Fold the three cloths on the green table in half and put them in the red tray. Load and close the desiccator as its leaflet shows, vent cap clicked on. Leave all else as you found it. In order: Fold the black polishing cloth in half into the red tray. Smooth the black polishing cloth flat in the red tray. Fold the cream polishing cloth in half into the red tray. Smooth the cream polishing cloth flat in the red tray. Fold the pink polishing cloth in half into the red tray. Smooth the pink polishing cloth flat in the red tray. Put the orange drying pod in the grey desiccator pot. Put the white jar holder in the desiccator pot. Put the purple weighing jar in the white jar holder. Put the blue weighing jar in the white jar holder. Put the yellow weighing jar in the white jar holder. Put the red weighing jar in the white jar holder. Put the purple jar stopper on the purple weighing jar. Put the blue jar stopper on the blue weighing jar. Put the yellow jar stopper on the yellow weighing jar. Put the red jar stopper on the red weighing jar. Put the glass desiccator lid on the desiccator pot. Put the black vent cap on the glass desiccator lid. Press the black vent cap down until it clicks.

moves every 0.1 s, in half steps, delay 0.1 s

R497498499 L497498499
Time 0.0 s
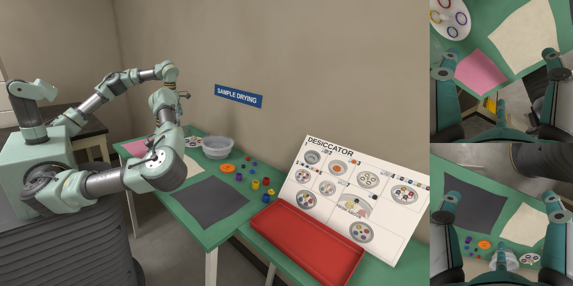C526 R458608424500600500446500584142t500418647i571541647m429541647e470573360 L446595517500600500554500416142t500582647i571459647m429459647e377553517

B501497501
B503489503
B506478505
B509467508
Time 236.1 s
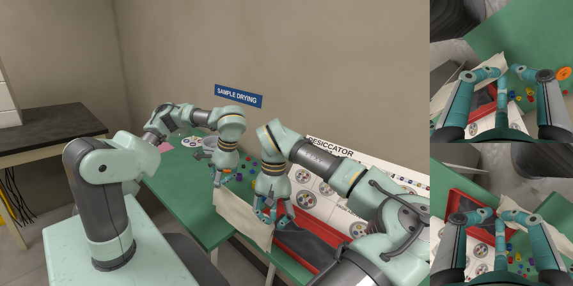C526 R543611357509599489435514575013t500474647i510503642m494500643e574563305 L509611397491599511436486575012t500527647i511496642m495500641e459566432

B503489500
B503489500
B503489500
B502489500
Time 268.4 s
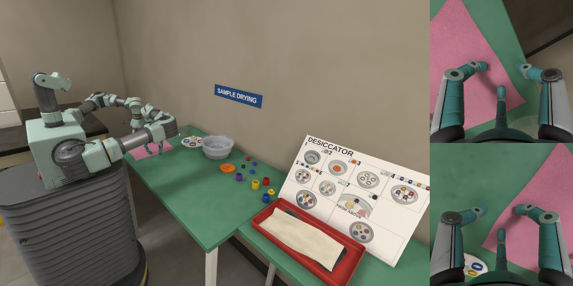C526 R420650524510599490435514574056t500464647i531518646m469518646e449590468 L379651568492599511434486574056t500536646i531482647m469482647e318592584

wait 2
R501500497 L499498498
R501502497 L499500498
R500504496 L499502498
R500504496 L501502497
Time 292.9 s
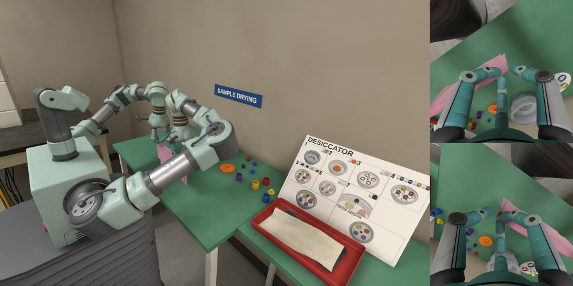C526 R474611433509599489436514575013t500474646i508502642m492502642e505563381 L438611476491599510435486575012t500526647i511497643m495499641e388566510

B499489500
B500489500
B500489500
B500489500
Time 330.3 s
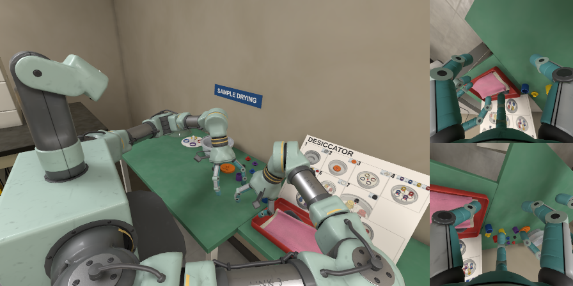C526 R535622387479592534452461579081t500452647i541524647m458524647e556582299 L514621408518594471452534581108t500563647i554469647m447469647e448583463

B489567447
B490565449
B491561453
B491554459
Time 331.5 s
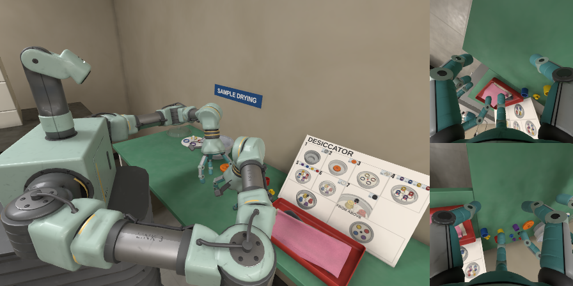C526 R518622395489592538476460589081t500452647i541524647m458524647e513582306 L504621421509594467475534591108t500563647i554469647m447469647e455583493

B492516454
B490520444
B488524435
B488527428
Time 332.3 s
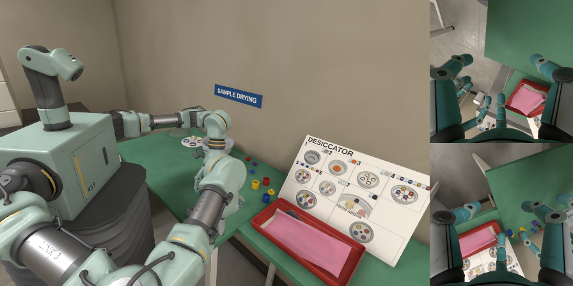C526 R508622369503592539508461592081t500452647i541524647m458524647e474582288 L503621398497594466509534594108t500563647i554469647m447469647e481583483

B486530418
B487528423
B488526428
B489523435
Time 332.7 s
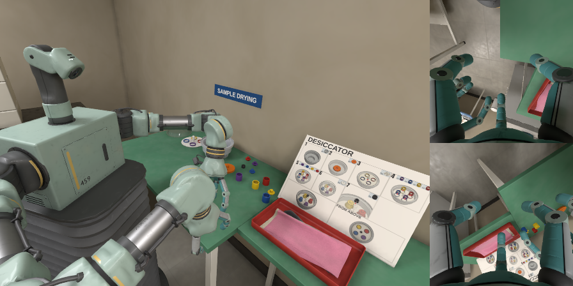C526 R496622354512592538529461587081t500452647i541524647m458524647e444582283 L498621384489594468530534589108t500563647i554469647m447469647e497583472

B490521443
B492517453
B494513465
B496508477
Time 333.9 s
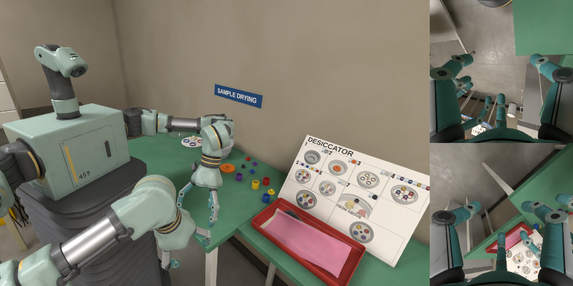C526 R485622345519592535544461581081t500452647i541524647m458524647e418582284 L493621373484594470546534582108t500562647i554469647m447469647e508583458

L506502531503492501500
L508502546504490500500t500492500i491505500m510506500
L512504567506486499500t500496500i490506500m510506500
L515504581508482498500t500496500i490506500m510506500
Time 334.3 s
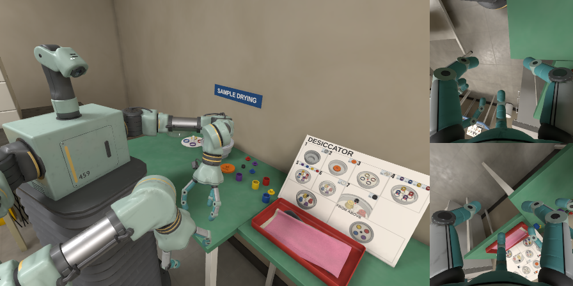C526 R485622345519592535544461581081t500452647i541524647m458524647e418582285 L494622379485595471542532585084t500550647i544474647m458475647e508583463

L519506590509478500500t500495500i490506500m510506500
L518506593509478500500t500489500i489506500m511506500
L518508593510478501500t500488500i489507500m511506500
L519508590509478500500t500488500i490506500m505503500
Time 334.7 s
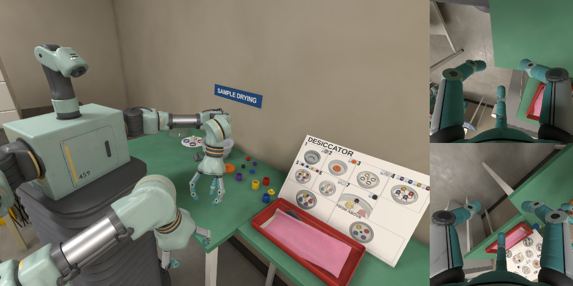C526 R485622345519592535544461581081t500452647i541524647m458524647e418582285 L498623395489596474530528591060t500542647i532481647m470482647e506583476

L519508590511478499500t500488500i494503500m505503500
L519506590511478499500t500498500i497502499m503502499
L519506592511478499500t500495498i492505497m509506497
L519506590509478500500t500499499i498501499m501501499
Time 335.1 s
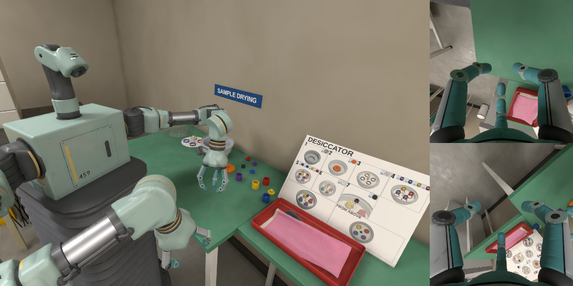C526 R485622345518592535544461581081t500452647i541524647m458524647e418582285 L503625411493597479517522596042t500532647i524486647m476486647e501582491

L519508590509478500500t500494499i494503498m505503498
L519508590510478501500t500499501i503498501m497498501
L519508590511478499500i499500500m501500500
L519506590511478499500t500497499i495503498m505503498
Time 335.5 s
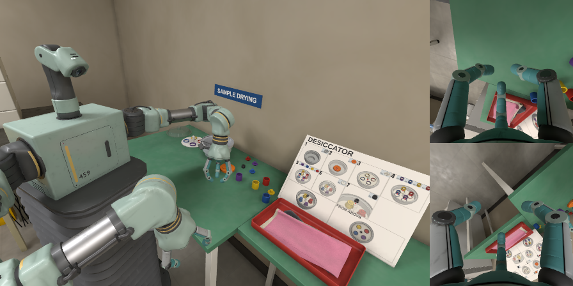C526 R485622345518592535544461581081t500452647i541524647m458524647e418582285 L507627428495599483504517599035t500528646i521488646m479488645e494581503

L519506590511478499500t500499500i500501500m500500501
L519506590509478500500i503498501m497498501
L519508590509478500500m495497502
L519508590509478500500
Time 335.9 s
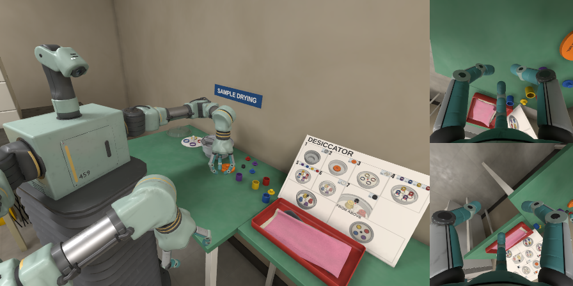C526 R485622345518592535544461581081t500452647i541524647m458524647e418582285 L511629444498599489491511599034t500527646i521488646m479488646e486580514

L519506590511478499500
L519506590511478499500
L519506590511480499500
L518508589509478500500
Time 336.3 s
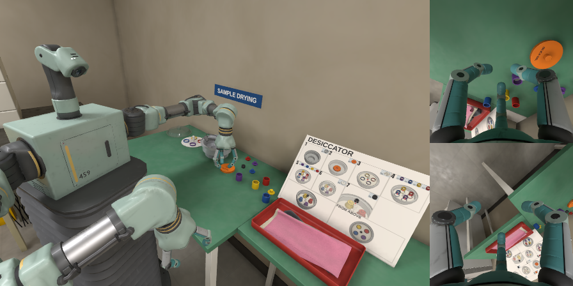C526 R485622345518592535544461581081t500452647i541524647m458524647e418582285 L515630461499600494477506597038t500527646i523486646m477487646e478579522

L516512583509480500500
L516518574509482500500
L513520559
L509520545
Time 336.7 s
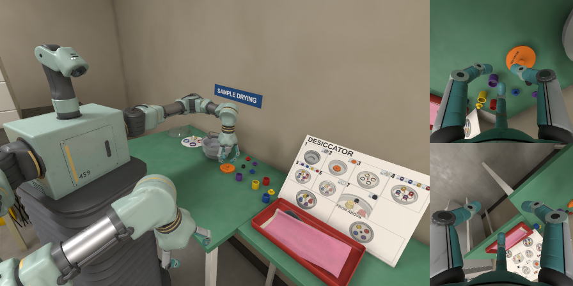C526 R485622345518592535544461581081t500452647i541524647m458524647e418582285 L519633476500600499466501594038t500527646i523486646m477487646e471579527

L506520536
L506522531
L505524529
L506524527
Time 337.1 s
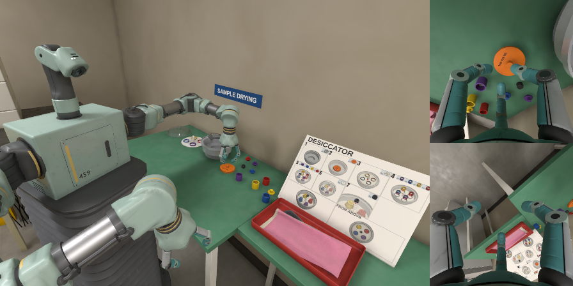C526 R485622345518592535544461581081t500452647i541524647m458524647e418582284 L521638483500600500465500594038t500527646i523486646m477487646e468578529

L505522525
L502518520
L501512513
L499506507
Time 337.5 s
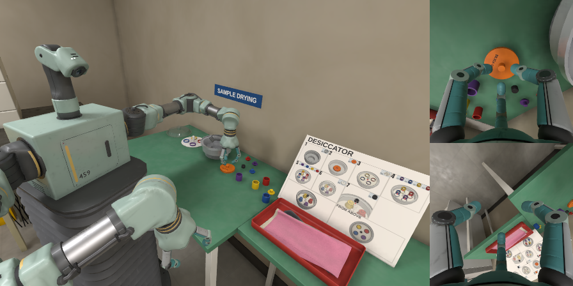C526 R485622345518592535544461581081t500452647i541524647m458524647e418582284 L522642487500600500465500594038t500527646i523486646m477487646e467578530

hold
L498498501
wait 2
L497498499t500496500i497502500m503502500
L497502499
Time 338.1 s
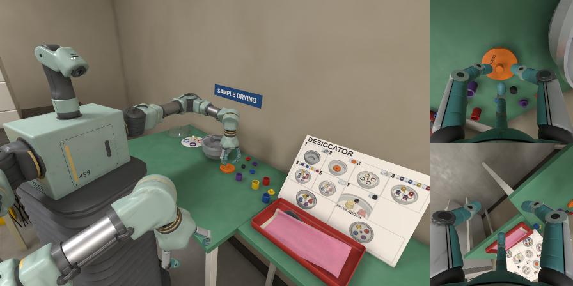C526 R485622345518592535544461581081t500452647i541524647m458524647e418582284 L522643488500600500465500594038t500527646i523486646m477487646e466578531

L497506499t500499500i499501500m501501500
L498512497t500496499i494504498m506504498
L498514497t500499500i498501499m502501499
L498516497t500495498i493504497m507504497
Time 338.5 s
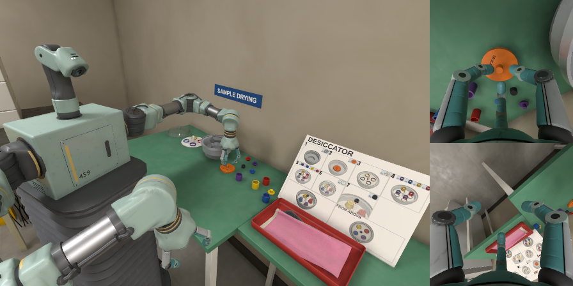C526 R485622345518592535544461581081t500452647i541524647m458524647e418582284 L522644488500600500465500594031t500524646i520488646m480488646e466579531

L498516497t500502501i502499501m498499501
L496516497501498497500t500498500i498501500m502501500
L496512497t500502501i504498502m496498502
L497506499
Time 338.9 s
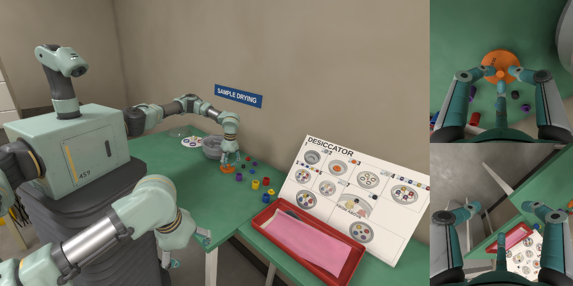C526 R485622345518592535544461581081t500452647i541524647m458524647e418582284 L522648487500600500465500594026t500522646i517490645m482490645e467579530

L497500499500500500500
Lt500501501
Lt500501501m498499501
Li503498501
Lt500502501
Lt500497501i498501501m502501501
Lt500496501m504502501
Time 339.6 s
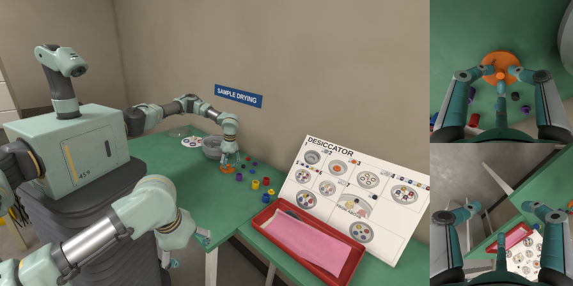C526 R485622345518592535544461581081t500452647i541524647m458524647e418582285 L522649487500600500464500593028t500522646i519489646m481489646e467579530

Lt500495500i497502500m504502500
Lt500494500i495503500m505503500
Lt500494500i495503500m505503500
Lt500495500m505503500
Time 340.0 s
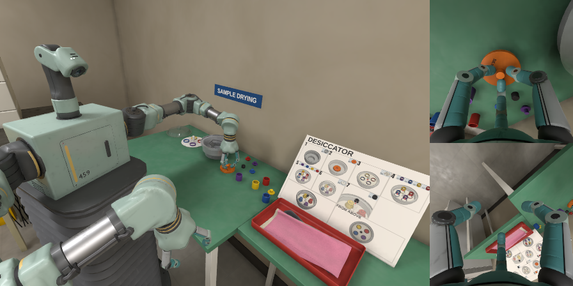C526 R485622345518592535544461581081t500452647i541524647m458524647e418582285 L522649487501600500464500593020t500517647i517490647m484491647e467579530

Lt500495500i499500500m505503500
Lt500496498i496503498m504502498
L499502498t500491495i488507493m511506493
Lt500485492i480512488m517510488
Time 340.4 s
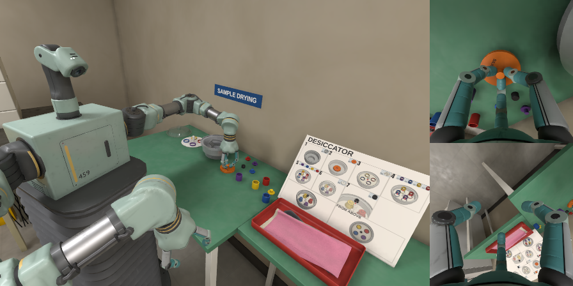C526 R485622345519592535544461581081t500452647i541524647m458524647e418582285 L522649487500600500464500593013t500513647i515491647m489493647e467579530

Lt500484491i479512487m518510487
Lt500485492
Li481512488m517509489
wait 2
L499496498
L499492498
L499484498
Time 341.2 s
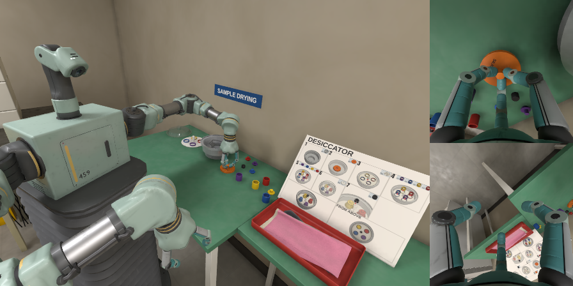C526 R485622345518592535544461581081t500452647i541524647m458524647e418582285 L522649487500600500464500593010t500512646i513492646m490495645e467579530

L497474499t500490495i487509493m511505494
L496462500
L496454500i486509492
L497448499i485510491m513506493
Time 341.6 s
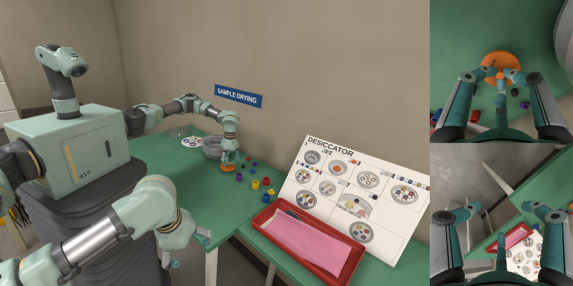C526 R485622345518592535544461581081t500452647i541524647m458524647e418582284 L522645487500600500465500593010t500512646i514492646m490494646e467579530

L497448499t500488493i483511489m515507491
L497450499t500486493i481512488m516508490
L496450500t500485492i480513487m517509489
L495450503498500501500
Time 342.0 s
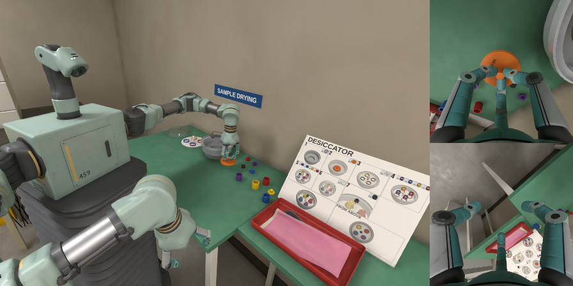C526 R485622345518592535544461581081t500452647i541524647m458524647e418582284 L522636487500600500465500593010t500512646i513492646m490494646e466578531

L493450508
L491454521
L487458535
L480468550
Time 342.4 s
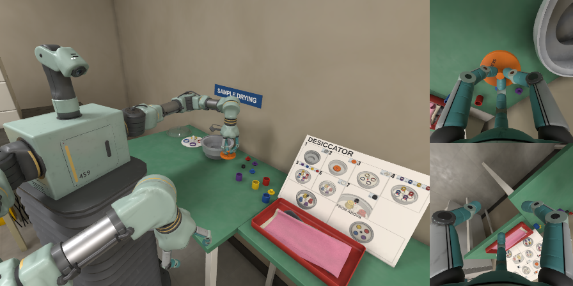C526 R485622345518592535544461581081t500452647i541524647m458524647e418582284 L522628489500600499465501593010t500512646i513492646m490494646e465577531

L477480561e463498520
L474488567e458500523
L474492567e457502522
L474492567
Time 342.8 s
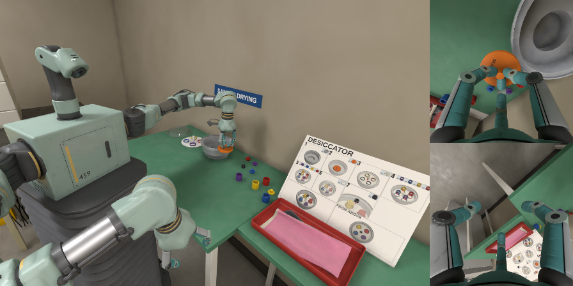C526 R485622345518592535544461581081t500452647i541524647m458524647e418582285 L518625500500600499465501593010t500512646i513492646m490494646e458576535

L474494567
L475494569t500490495i486510492m512504494
L475494569
L475494569
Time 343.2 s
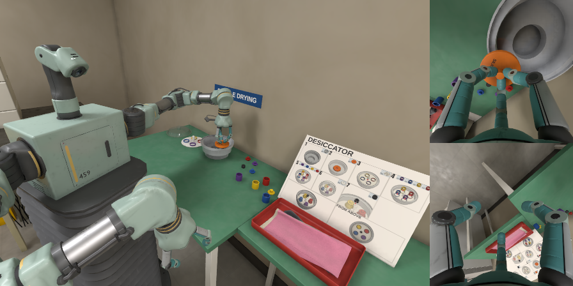C526 R485622345518592535544461581081t500452647i541524647m458524647e418582284 L514624513500600499465501593010t500512646i514492646m490494646e450575539

L474494567
L474500565t501489494i483511490m514506492
L475508562t501488494i482512489m515507491
L481518547
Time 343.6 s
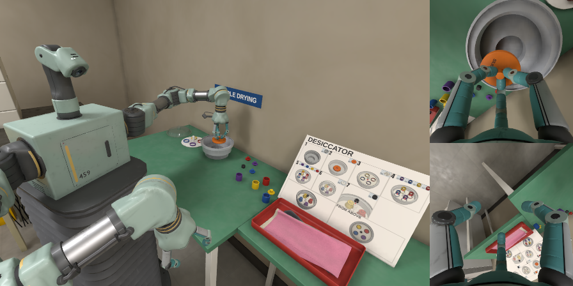C526 R485622345518592535544461581081t500452647i541524647m458524647e418582284 L510624525500600499465501594010t500512646i514492646m490494646e443574541

L487526530
L492532514e497516502
L496536505
L497532499
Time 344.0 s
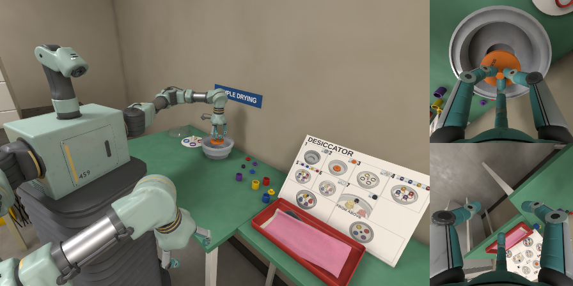C526 R485622345518592535544461581081t500452647i541524647m458524647e418582284 L508630531500600499464501593010t500512646i514492646m490494646e439574542

L497526499
L497516499
L497508499
hold
